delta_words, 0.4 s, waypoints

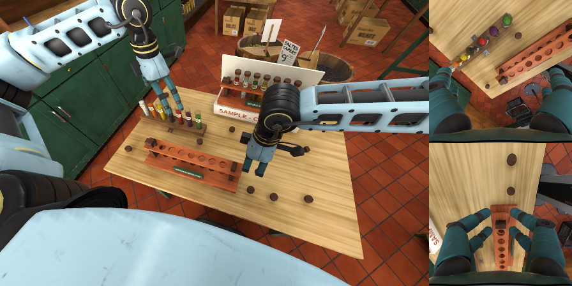R 117 417 196, 0 100 0, -33 0 -95, 30, tips 19 -23 131, 19 23 131, -19 23 131, -19 -23 131. L -162 331 385, 0 100 0, 59 0 -81, 112, tips 19 82 121, 19 -82 121, -19 -82 121, -19 81 121. Base. Head 18 58. Camera 581, 0 85 53, 100 0 0

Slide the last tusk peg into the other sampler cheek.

R right 3 near 1 tipaway 0 close 1t500500500i500500500m500499499r500500499 L right 3 up 1 near 1 tipaway 0t499500500i500500500m500500500r500501499 B501437501
